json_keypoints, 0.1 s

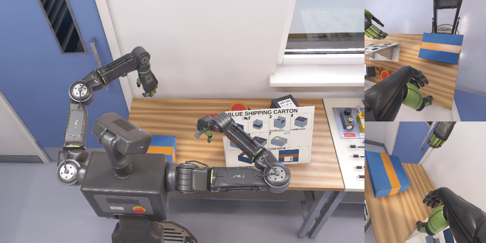R 332 -268 1089, -1 0 -100, 82 57 -1, 50, tips 15 14 124, 21 80 126, 4 79 126, -12 80 122, -28 82 109. L 539 44 1163, 40 43 -81, 54 60 59, 32, tips 15 -24 124, 21 -70 125, 4 -71 125, -12 -71 122, -27 -73 109. Base. Camera -554 -329 2331, 61 11 -79, 9 -99 -7
{"right": {"points": [333.2, -267.8, 1208.9, 303.5, -288.2, 1089.2, 361.2, -247.9, 1088.7], "thumb": [15.2, 14.1, 124.0], "index": [21.3, 79.5, 125.6], "middle": [4.0, 79.5, 125.6], "ring": [-12.5, 80.1, 121.6], "little": [-27.6, 81.9, 109.3]}, "left": {"points": [491.1, -8.3, 1259.9, 553.4, 59.1, 1178.4, 525.3, 28.3, 1147.8], "thumb": [15.3, -23.7, 124.5], "index": [21.1, -70.0, 125.3], "middle": [4.3, -70.8, 125.0], "ring": [-12.5, -71.2, 121.8], "little": [-27.3, -72.6, 109.3]}, "base": [0.0, 0.0, 0.000]}

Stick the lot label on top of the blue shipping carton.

{"right": {"points": [334.4, -270.2, 1208.2, 304.6, -290.2, 1088.4, 362.3, -249.9, 1088.0], "thumb": [15.5, 13.9, 124.3], "middle": [4.0, 79.5, 125.1], "ring": [-12.4, 80.2, 121.6], "little": [-27.7, 82.1, 108.7]}, "left": {"points": [492.2, -10.9, 1259.4, 554.5, 56.8, 1178.1, 526.2, 25.9, 1147.3], "thumb": [15.4, -23.4, 124.5], "little": [-27.4, -72.5, 109.3]}, "base": [12.7, -28.8, -0.022]}
